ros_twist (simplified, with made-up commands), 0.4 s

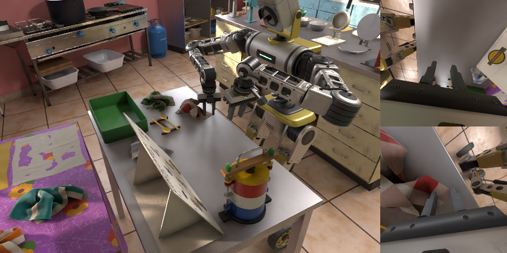R 275 -187 13, 0 0 -100, -93 37 0, 32. L 362 153 205, 0 -26 -97, 100 -1 0, 35. Base. Camera 904 879 757, -36 -75 -56, -89 46 -4

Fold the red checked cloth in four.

right_twist: {linear: {x: -0.002, y: -0.001, z: -0.002}, angular: {x: 0.00, y: 0.00, z: 0.00}}
right_gripper: {position: 0.024}
left_twist: {linear: {x: 0.000, y: 0.000, z: 0.000}, angular: {x: 0.00, y: 0.00, z: 0.00}}
left_gripper: {position: 0.035}
cmd_vel: {linear: {x: 0.000, y: 0.000}, angular: {z: 0.000}}
